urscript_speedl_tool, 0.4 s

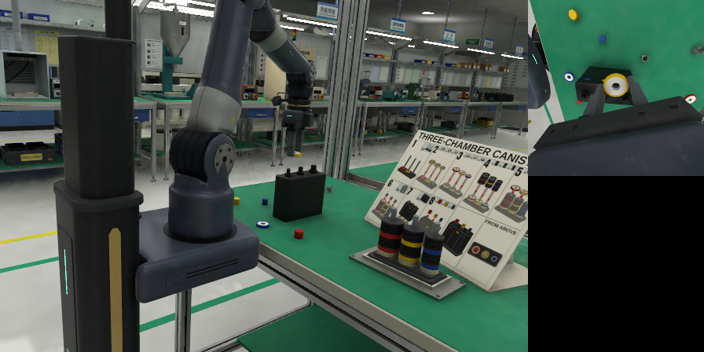R 105 236 1216, 0 100 0, 46 0 89, 42. Base. Camera 413, 2 25 97, 100 -7 0

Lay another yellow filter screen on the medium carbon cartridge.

speedl(in_tool([-0.177, -0.119, -0.063, 0.00, 0.00, 0.00]), a=5)
rq_move(169)
set_base([0.000, 0.000, 0.000])
